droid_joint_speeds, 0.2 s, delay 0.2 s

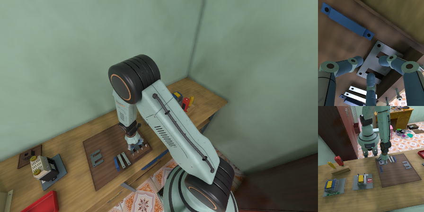R joints -17 39 121 -4 15 -162, 386 121 38, 0 1 -100, -100 -4 0, 34, tips 0 -25 146, 22 12 146, -22 12 146. Torso joints 316. Base. Camera 33 164 768, 55 -39 -73, -58 -82 0

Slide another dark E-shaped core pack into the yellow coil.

[0.01, 0.05, -0.02, 0.00, -0.03, 0.00, 0.83, 0.000, 0.012, 0.000, -0.011, -0.005, 0.000, 0.011, -0.005, 0.000, 0.000, 0.000, 0.000, 0.00]
